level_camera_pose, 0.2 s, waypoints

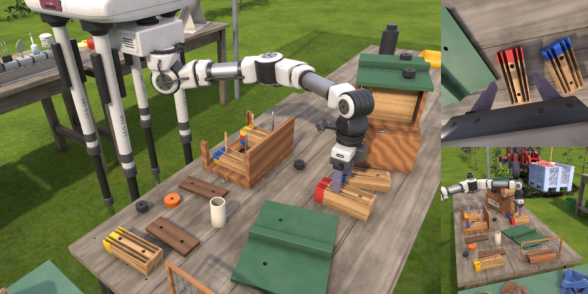R 304 583 740, 0 100 0, 60 1 80, 76. Base. Camera 672, -3 53 85, 100 5 0
R576646435500600500560501580076 B500500500

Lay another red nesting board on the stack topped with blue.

R576647435500600500560500580076
